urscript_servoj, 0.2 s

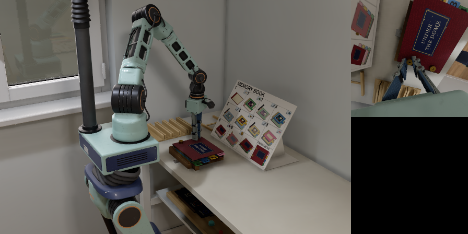R joints -53 43 -35 114 41 36 47, 430 186 72, -1 0 -100, -83 -55 0, 18. Torso joints 400. Base. Camera -582 -1499 954, 44 82 -37, 88 -48 -1
servoj([-0.9242, 0.7441, -0.6066, 1.9937, 0.7206, 0.6357, 0.8175])
rq_move(222)
set_torso([0.400])
set_base([0.000, 0.000, 0.0000])

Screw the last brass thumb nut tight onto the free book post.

servoj([-0.9537, 0.7564, -0.6428, 1.9971, 0.7627, 0.6498, 0.9685])
rq_move(255)
set_base([0.000, 0.000, 0.0001])
